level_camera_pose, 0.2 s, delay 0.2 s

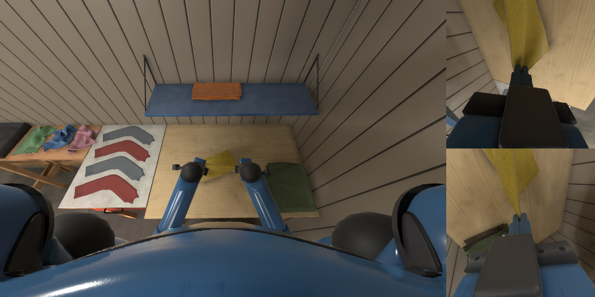R 97 691 320, 0 87 50, -1 -50 87, 4. L -113 689 320, -1 87 50, -30 47 -83, 4. Base. Head 0 58. Camera 898, 0 85 53, 100 0 0
R524673330500587550499450587004 L472672330499587550470547417004 B500500500 E500500

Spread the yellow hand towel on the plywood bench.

R524688318500592539499461592002 L472687318499592539469537412002
